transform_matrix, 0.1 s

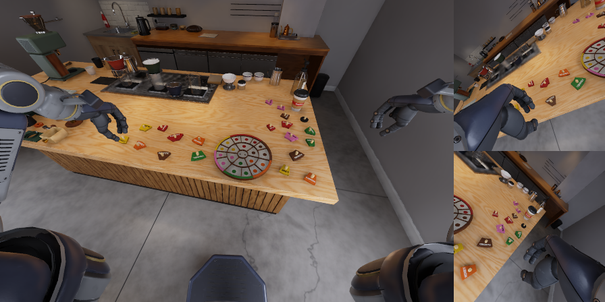R 477 -467 1223, 0 0 -100, 100 0 0, 19, tips 15 30 125, 24 64 125, 6 64 125, -10 41 66, -21 39 59. L 437 345 1214, 1 0 -100, -100 0 -1, 19, tips 15 -30 124, 23 -64 125, 7 -64 125, -10 -40 66, -21 -39 60. Base. Camera 100 -3 1532, 65 2 -76, 3 -100 0
right matrix: 0.001 1.000 0.004 0.477 1.000 -0.001 0.004 -0.467 0.004 0.004 -1.000 1.223; gripper: 0.019; thumb: 0.015 0.030 0.125; index: 0.024 0.064 0.125; middle: 0.006 0.064 0.125; ring: -0.010 0.041 0.066; little: -0.021 0.039 0.059
left matrix: 0.000 -1.000 0.005 0.437 -1.000 0.000 0.004 0.345 -0.004 -0.005 -1.000 1.214; gripper: 0.019; thumb: 0.015 -0.030 0.124; index: 0.023 -0.064 0.125; middle: 0.007 -0.064 0.125; ring: -0.010 -0.040 0.066; little: -0.021 -0.039 0.060
base: 0.000 0.000 0.000

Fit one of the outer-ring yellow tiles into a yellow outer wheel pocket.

right matrix: 0.000 1.000 -0.002 0.484 1.000 0.000 0.000 -0.462 0.000 -0.002 -1.000 1.221; gripper: 0.020; thumb: 0.015 0.029 0.124; little: -0.021 0.039 0.060
left matrix: 0.000 -1.000 -0.002 0.444 -1.000 0.000 0.000 0.350 0.000 0.002 -1.000 1.210; gripper: 0.021; thumb: 0.015 -0.029 0.124; index: 0.023 -0.065 0.125
base: 0.042 0.023 -0.060
